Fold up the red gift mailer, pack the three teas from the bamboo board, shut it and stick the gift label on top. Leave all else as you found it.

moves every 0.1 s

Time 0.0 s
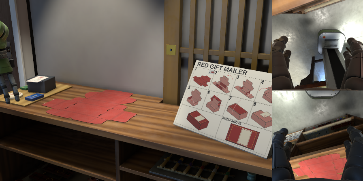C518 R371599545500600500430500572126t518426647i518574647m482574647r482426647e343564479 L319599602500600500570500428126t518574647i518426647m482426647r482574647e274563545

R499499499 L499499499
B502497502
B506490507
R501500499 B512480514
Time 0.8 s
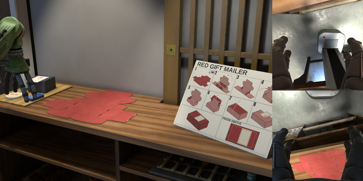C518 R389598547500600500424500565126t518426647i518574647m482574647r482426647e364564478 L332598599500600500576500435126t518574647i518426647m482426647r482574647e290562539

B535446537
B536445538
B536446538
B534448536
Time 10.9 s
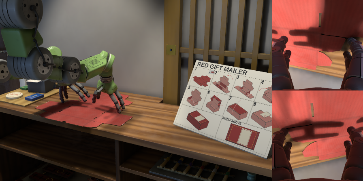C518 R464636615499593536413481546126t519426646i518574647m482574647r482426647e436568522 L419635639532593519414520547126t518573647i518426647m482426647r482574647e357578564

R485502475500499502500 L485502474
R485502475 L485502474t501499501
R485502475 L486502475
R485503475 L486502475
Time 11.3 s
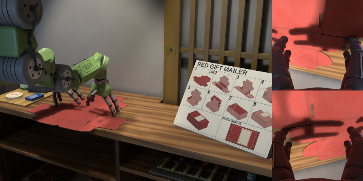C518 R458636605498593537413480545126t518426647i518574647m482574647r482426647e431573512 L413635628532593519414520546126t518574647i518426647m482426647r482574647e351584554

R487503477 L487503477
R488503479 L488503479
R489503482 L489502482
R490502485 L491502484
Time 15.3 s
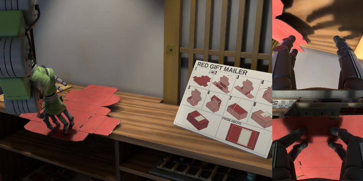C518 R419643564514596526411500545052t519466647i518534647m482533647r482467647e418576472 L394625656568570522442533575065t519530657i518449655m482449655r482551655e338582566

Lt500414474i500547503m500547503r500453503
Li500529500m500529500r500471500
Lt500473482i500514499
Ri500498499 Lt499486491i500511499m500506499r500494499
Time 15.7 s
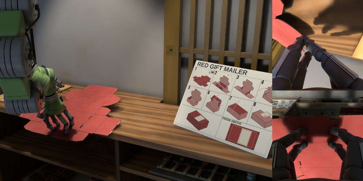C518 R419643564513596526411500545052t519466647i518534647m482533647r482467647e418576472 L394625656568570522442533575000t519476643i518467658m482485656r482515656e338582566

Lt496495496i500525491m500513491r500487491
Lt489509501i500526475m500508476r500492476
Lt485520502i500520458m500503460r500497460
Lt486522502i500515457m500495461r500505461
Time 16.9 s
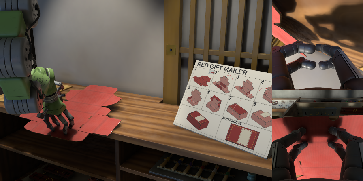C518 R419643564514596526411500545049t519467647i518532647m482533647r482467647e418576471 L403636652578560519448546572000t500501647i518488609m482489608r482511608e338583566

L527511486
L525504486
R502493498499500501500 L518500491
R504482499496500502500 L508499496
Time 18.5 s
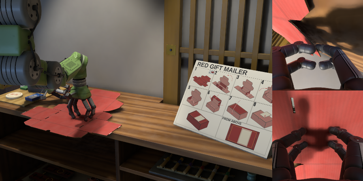C518 R437640588501600502411500546049t519467647i518533646m482533646r482467646e423570511 L412636648579559519448546572000t500501647i518489608m482489608r482511608e342585563

R500515499
Rt499500500
Lt500498499
Lt500497499
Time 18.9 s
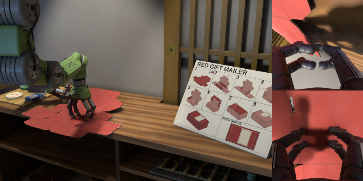C518 R437640588501600502411500546050t519467646i518532646m482532646r482467646e423570512 L412636648579558519448546572000t500501647i518489608m482489608r482511608e342584564

hold
Rt499500501i500501502m500501501
Rr500500501 L501500501t500498499
hold
Ri500502502 L501500502t500498498
Rm500502501 Lt499498498
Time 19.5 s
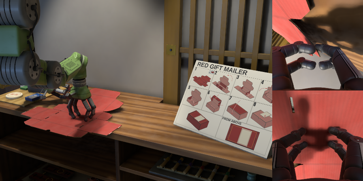C518 R437640588501600502411500546049t519467646i518532646m482532646r482467646e423570512 L412636648579558519448546572000t501500647i518489608m482489608r482511608e342584564

hold
Ri500502502
R500514497t499500501r500500501 L502500500
R501514496502501499500 L508496500501504500500t500498499
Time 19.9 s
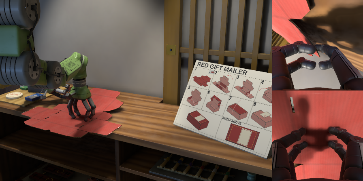C518 R437640588501600502411500546049t519467647i518533646m482533647r482467647e423570512 L412636648579559519449546572000t500500646i518489608m482489608r482511608e342584564

R501514495504502497500 L513490500502509500500t500497499
R501514494504503497500i500502502 L512482498503512501500t500498499
R502514493505503497500m500500499 L506476494504514503500
R501513492508502495500i500503503 L500469491506515504500t500499499
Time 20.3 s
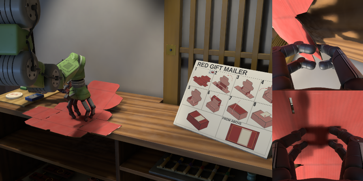C518 R438639588505600509413500549049t518468647i518533646m482534647r482467647e422572507 L416627646580560507462541583000t500500647i518489608m482489608r482511608e344581568

R500513491511501494500t500499501m500499499r500500499 L496466488506516505500
R500513491513501492500 L493467483505519506500
R499513492513500491500 L490469480505522506500
R499513492513500491500 L488473477503522506500
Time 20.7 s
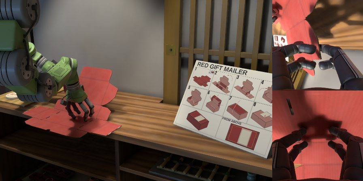C518 R437638587514595527413499549049t518468647i518533647m482533646r482467646e419576495 L412614638574566491484530594000t500501647i518489608m482489608r482511608e344578570

R500513492514500491500t501497501 L487477475500521506500t499496499
R500513492514500491500 L486482473498520505500
R500513493513500491500 L484486471496518504500
R500513494513501490500 L483491470495514504500t500497499
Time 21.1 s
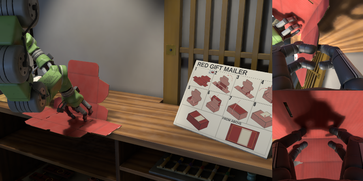C518 R437637585525585546413499549049t518468647i518533647m482533646r482467646e417579481 L404607626565571471507532594000t499501647i518489608m482489608r482511608e344574571

R501513494513501490500t501496501i500502502 L483495469496509503500t501496498
R501513494513500491500i500502502 L483499468497505501500
R501512495513500491500 L483503468e490511473
R501512495512500492500t501496500 L485507470e490512472
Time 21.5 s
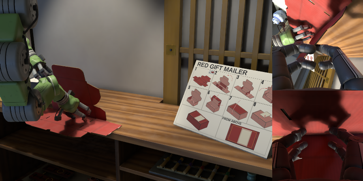C518 R436637584534570562413499549049t518468647i518533647m482533646r482467646e417582471 L396606612562571467511534593000t500499646i518489608m482489608r482511608e340577562

R502511496509500493500 L487510473t500498499e491511475
R503511498505500495500 L488512476t500499499
R503511499t501496501i500502501 L490511481
Rt501495501 L503500507t500499500
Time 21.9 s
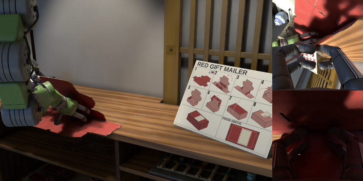C518 R436637584537564568413499549049t518468646i518533647m482533646r482467646e418584466 L392610603562571466512535593000t500499646i518489608m482489608r482511608e336581551

R504511499497501500500 L518491534
R505512501491501503500 L526492549
R505512502484500507500 L526499551t501501501
R506514502480500510500 L523507550502495499500
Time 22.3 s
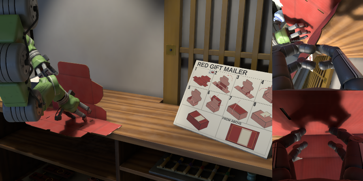C518 R436637585532575558413499549050t519467646i518533647m482533646r482467646e417583471 L401608623562570465512536593000t500499646i518489608m482489608r482511608e342575569

R505515501478500511500 L519515546505489498500
R505516500478500511500 L512524539508484497500t500501500
R504517499478500511500t501495501 L504530532509482496500
R504517498478500511500t501495502 L491537519506488499500
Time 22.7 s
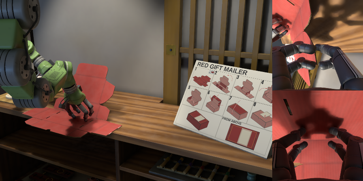C518 R437638587517593531413499549050t519467646i518532646m482533646r482467646e418578488 L405618639570569484495528596000t500500647i518489608m482489608r482511608e343576574

R503518498478500511500i500503501 L480541506503497504500
R503518497479500511500 L477541493498504507500
R502518496480500510500 L480537485493508507500
R501516495487500506500 L488522488494506504500
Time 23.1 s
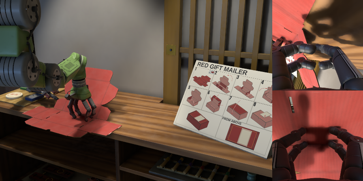C518 R438640588502600503413500549050t519467647i518533646m482533646r482467646e423571509 L396635636563573475499533594000t500500647i518489608m482489608r482511608e341577576

Rt500495502i500503502 L497507495
hold
L501499497501500501500
hold
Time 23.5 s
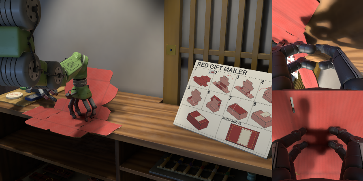C518 R438640588501600502413500550050t518468647i518533646m482533646r482467646e424570511 L395636635563574475499533594000t500500647i518489608m482489608r482511608e341577576

Rt500494501
L503500499
L512504492500501500500
Rt500494501 L520507484
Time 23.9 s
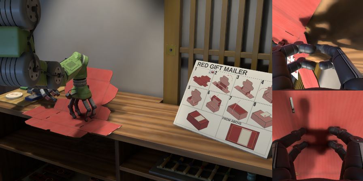C518 R438640588501600502413500550050t518467647i518533646m482533646r482467646e424570511 L398637633562574474500533594000t500500647i518489608m482489608r482511608e342578575

Ri500503502 L516503480
L507496479
L498489478499500501500
L493486476498500502500
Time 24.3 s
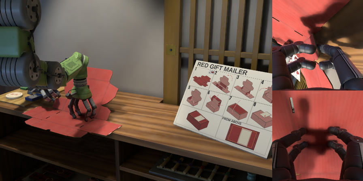C518 R438640588501600502413500550050t518467647i518533646m482533646r482467646e424570511 L400635624561575474499533594000t500501647i518489608m482489608r482511608e342582567

L497487474497499505500
Rt501494501 L503490472495497509500
L512492475495493513500t500497499
L520495479495489516500
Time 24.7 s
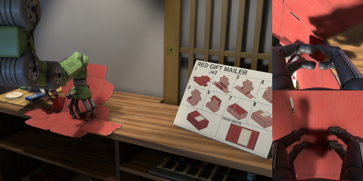C518 R438640588501600502413500550050t519467647i518533646m482533646r482467646e424570511 L402631614552582475486537592000t500501647i518489608m482489608r482511608e342584558

Ri500504502 L525498484497483516500t500497499
L526501490501479513500
L527506494506479507500
L526508497509481501500
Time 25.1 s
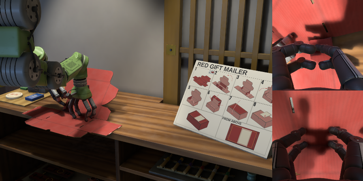C518 R438640588501600502413499550050t519467647i518533646m482533646r482467646e424570511 L413632610543590491454530584000t500499646i518489608m482489608r482511608e346585551

L516506499506489499500
L506503500502496499500
L501501500501499499500
Rt500494500 L499500500500501499500
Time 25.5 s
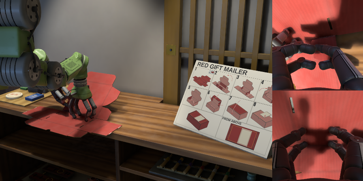C518 R438640588501600502413499550050t519467647i518533646m482533646r482467646e424570511 L416633610545589498449528581000t500498646i518489608m482489608r482511608e346587548

L492495502497505501500t500501501
L483490505494509502500
Rt500497500i500500501m500499500r500501500 L474489515494509502500t500502501
Rt500505500i500491499m500492499r500508499 L468490522495507502500
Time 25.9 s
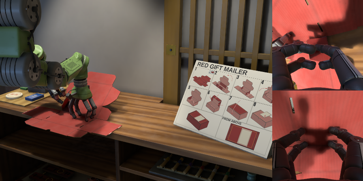C518 R438640588500600503413499550052t519466646i518534646m482533646r482468646e424570511 L407630614542590487457533584000t500500647i518489608m482489608r482511608e346584553

Rt500512499i500483497m500484497r500516497 L472494514500498502500
Rt500516497i500475494m500478494r500523494 L480497498504488503500
Rt500515497i500480496m500487496r500513496 L485498477508480505500
Rt500508499i500496499m500500501r500500501 L488497462510476506500
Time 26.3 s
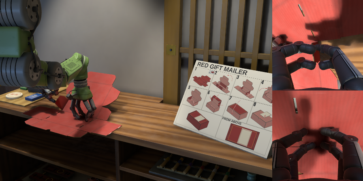C518 R439640587502600500413502549026t518472644i518514642m482513641r482487641e424570511 L398628611539592502440524576000t500500647i518489608m482489608r482511608e341586546

Rt500495503i500519505m500520505r500480505 L488498456511474504500
Rr500481505 L488499455511474502500
Rt500493504i500516504m500516503 L489503456512476499500
Rt501493503i500514503m500512502r500492501 L491507456514478495500
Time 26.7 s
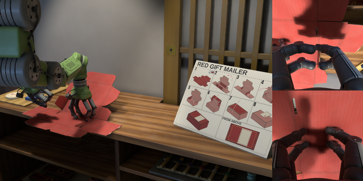C518 R438640587502600501413502549041t518469646i518526645m482529646r482469646e423570511 L393629593531590531415512551000t500500647i518489608m482489608r482511608e327590520

Rt501494502i500514503m500510502r500494501 L493510454516480490500
Ri500514502m500509501r500497500 L495512454517482487500
Rt501494501i500514502m500508501r500500499 L496513458517486486500
Ri500514502r500501500 L497514461516488487500
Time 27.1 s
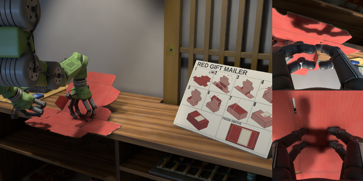C518 R438640587502600502413501549047t518468647i518531646m482535646r482466646e423570511 L391633575534573559407517532000t500500647i518489608m482489608r482511608e300586511

Rm500505501 L499515463515489487500
Ri500513502 L501518465514489486500
Rt501494501m500504501 L505522471513491487500
L510529484508494492500
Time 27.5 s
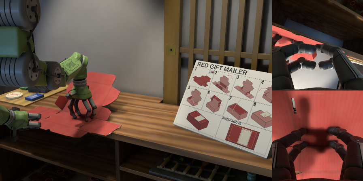C518 R438640587502600502413501549048t519467647i518532646m482535646r482467647e423570511 L392641562536553577407529524000t500500647i518489608m482489608r482511608e296587532

Ri500513503m500503502 L515529500503497497500
Ri500513503 L519517514
Ri500513503 L517501518
R499514495m500502501 L509486512
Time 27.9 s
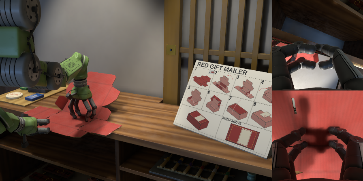C518 R438640587501600502413500549049t519467647i518532646m482535647r482467647e424570511 L398645567535552578407530522000t500500647i518489608m482489608r482511608e304591528

R499514495499501500500i500514503 L503477505
R499515495t500494501i500514502m500501500 L502475504
L504475507t499499499
R500515495499501499500m500500501 L506476511
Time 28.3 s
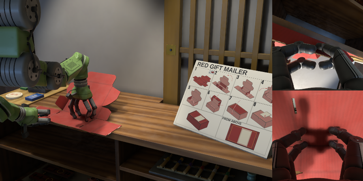C518 R439640587500600502413499550049t519468646i518533646m482536647r482467647e424570511 L399636569535553577407530522000t502503649i518489608m482489608r482511608e302590527

Rt499493502m500499500 L509478514t498496497
L512483517
Rm500498500r500499500 L514488520t497494496
L515493522
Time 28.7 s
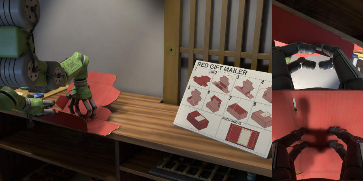C518 R439640587501600502414500551050t519467647i518534646m482536647r482467647e424570511 L404629576535552578407530522000t500500647i518489608m482489608r482511608e305590523

Rm500497499 L515498523t497497498
Rt499493501 L514504523t498494497
Rm500497499 L512507521t499498499
Rt499492501i500512502m500499500 L509508515t499500500
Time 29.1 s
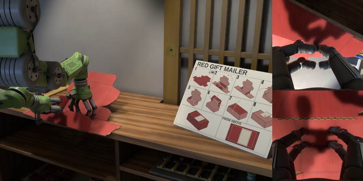C518 R439640587501600502414500551050t518468647i518534646m482533646r482467647e424570511 L409630585535552578407530522000t499494644i518489608m482489608r482511608e312592520

R499515495 L506506509t500504501
hold
Ri500511502 L497500498t500506502
L485495488
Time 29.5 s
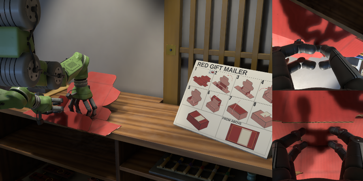C518 R439640587500600502414499551051t518467646i518534646m482533646r482467646e424570511 L409630585535552578407530522000t499496644i518489608m482489608r482511608e313592520

L472494480499500501500t500507503
Rt500492501 L463501479498501502500t500506503
Ri500510503 L459509486495502505500t500507502
Rt500492501 L459515499489505513500t501506501
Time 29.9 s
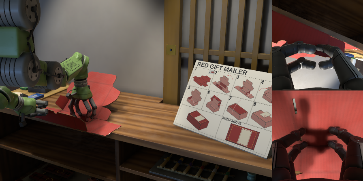C518 R439640587500600502414499551051t518467646i518533646m482533646r482466646e424570511 L392632578534558574406525523000t499504647i518489608m482489608r482511608e298587519

Rr500501500 L467515506487506515500t501500500
L484508504492504509500t500496500
hold
Rt500494501 Lt500497500
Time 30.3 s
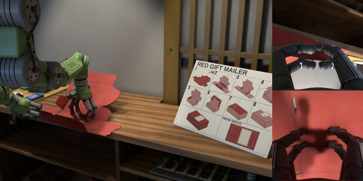C518 R439640587500600502414499551052t518466646i518534647m482533646r482466646e424570511 L386635579530569566405517526000t500501647i518489608m482489608r482511608e295584511

R499515495499500499500t500495501
L497500504499501503500
Rr500502500 L487500512495503511500
Rt500496501 L480499518492505518500
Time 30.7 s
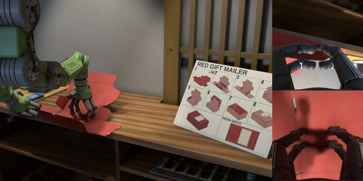C518 R439640587500600502414499551052t518466646i518533647m482533646r482467646e424570511 L382635582525575562404508528000t500500647i518489608m482489608r482511608e297584509

L482497520490507519500
Rt500497501 L489494521487509517500
L500492523484511514500
L508492522482514511500
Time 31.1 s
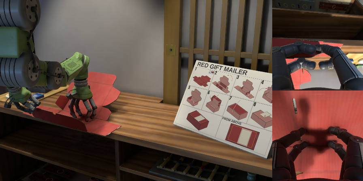C518 R439640587500600502414499551052t518466647i518534647m482533646r482468646e424570511 L378633590515589542410494543000t500500647i518489608m482489608r482511608e313587508

Rt500497501i500510502 L512493519482518508500
L514495515483521506500
Rt500498501r500500501 L515497512483522505500
L516498510483522505500
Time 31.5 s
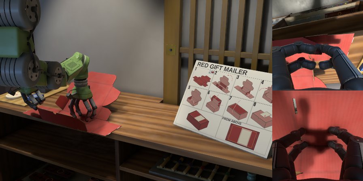C518 R439640587500600502414499551052t518466647i518534647m482533646r482468647e424570511 L383631595515598514428501569000t500501647i518489608m482489608r482511608e329587523

L517499508484522504500t500499499
Ri500509502 L518500506484523503500
L519500502485523501500
Rt500498501r500499500 L522500498488520500500t499498499
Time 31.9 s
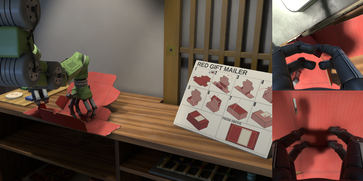C518 R439640587500600502414499551052t518467647i518534647m482533646r482468647e424570511 L391631596513598488454517587000t500501647i518489608m482489608r482511608e340583539

L524501492494513503500
Ri500508502 L523502487499506506500
Rt500499500 L521504481502502506500
Rr500499500 L516505480503500506500
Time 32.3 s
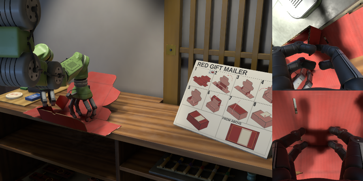C518 R439640587500600502414500551052t519466647i518534646m482533646r482468647e424570511 L400632590504599486461515591000t500500646i518489608m482489608r482511608e346580543

L510505484503499504500
L506504490501500502500
Rr500498501 L502502496500500501500t501500500
hold
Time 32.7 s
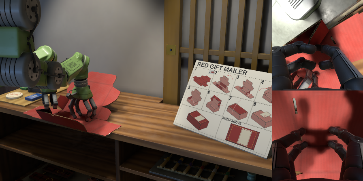C518 R439640587500600502414499551052t519467646i518534646m482533646r482468646e424570511 L402633586500599488460511591000t500499646i518489608m482489608r482511608e347581541

Ri500507503 L500501500
Rt499500501 L496499505499500499500
Rr500497501 L485493517498500497500t500501501
Ri500507502 L473488524497500496500
